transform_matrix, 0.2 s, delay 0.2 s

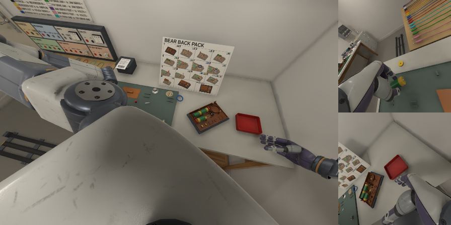R 488 -141 146, -35 84 -41, 80 4 -60, 96, tips 15 -12 123, 21 106 124, 4 106 125, -13 107 122, -28 104 102. L 78 605 58, 0 -1 -100, 83 -56 1, 10, tips 15 -29 124, 16 -63 125, 7 -44 63, -10 -41 57, -22 -41 51. Base. Head 47 60. Camera 94 48 633, 33 36 -87, 74 -68 0
right matrix: 0.493 0.795 -0.352 0.488 0.536 0.040 0.843 -0.141 0.685 -0.605 -0.407 0.146; gripper: 0.096; thumb: 0.015 -0.012 0.123; index: 0.021 0.106 0.124; middle: 0.004 0.106 0.125; ring: -0.013 0.107 0.122; little: -0.028 0.104 0.102
left matrix: 0.556 0.831 0.004 0.078 0.831 -0.556 -0.012 0.605 -0.008 0.010 -1.000 0.058; gripper: 0.010; thumb: 0.015 -0.029 0.124; index: 0.016 -0.063 0.125; middle: 0.007 -0.044 0.063; ring: -0.010 -0.041 0.057; little: -0.022 -0.041 0.051
base: 0.000 0.000 0.000
head: 0.826 1.055

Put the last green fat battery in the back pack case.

right matrix: 0.494 0.795 -0.352 0.489 0.537 0.040 0.843 -0.140 0.684 -0.605 -0.407 0.146
left matrix: 0.260 0.964 0.056 0.150 0.965 -0.259 -0.028 0.520 -0.012 0.061 -0.998 0.065; gripper: 0.000; thumb: 0.017 -0.047 0.118; index: 0.019 -0.045 0.119; middle: 0.007 -0.045 0.062; ring: -0.010 -0.044 0.056; little: -0.022 -0.042 0.051
